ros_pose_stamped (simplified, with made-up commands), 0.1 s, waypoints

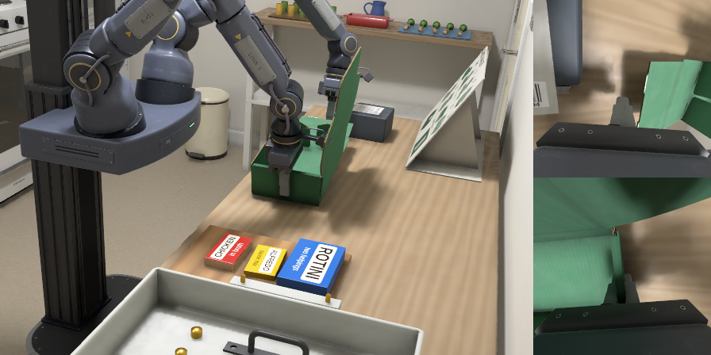R 486 -112 32, 1 17 -98, -1 -98 -17, 9. L 487 319 55, -1 -35 -94, -1 -94 35, 0. Base. Camera 824 -1417 644, -26 88 -40, 95 31 6
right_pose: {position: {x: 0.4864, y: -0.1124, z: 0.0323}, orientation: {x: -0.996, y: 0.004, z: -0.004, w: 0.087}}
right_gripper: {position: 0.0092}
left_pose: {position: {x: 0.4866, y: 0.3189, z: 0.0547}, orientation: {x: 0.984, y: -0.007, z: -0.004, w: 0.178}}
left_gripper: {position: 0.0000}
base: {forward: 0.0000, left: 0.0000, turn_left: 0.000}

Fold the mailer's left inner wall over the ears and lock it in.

right_pose: {position: {x: 0.4855, y: -0.1154, z: 0.0268}, orientation: {x: -0.996, y: 0.006, z: -0.001, w: 0.083}}
right_gripper: {position: 0.0069}
left_pose: {position: {x: 0.4870, y: 0.3120, z: 0.0491}, orientation: {x: 0.981, y: -0.005, z: -0.003, w: 0.193}}
base: {forward: -0.0001, left: 0.0000, turn_left: 0.000}
